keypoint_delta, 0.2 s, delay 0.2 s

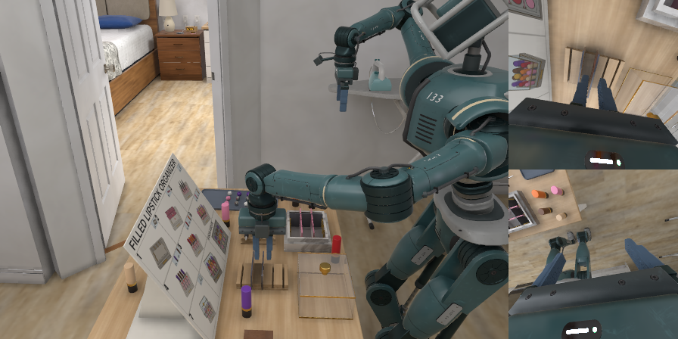R 284 431 1369, 0 100 0, 9 0 100, 110. L 14 659 859, 1 100 0, 100 -1 -6, 19. Base. Camera 736, -1 44 90, 100 1 0

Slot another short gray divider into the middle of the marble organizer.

R500500500 L501532495491501501501500501 B500500500
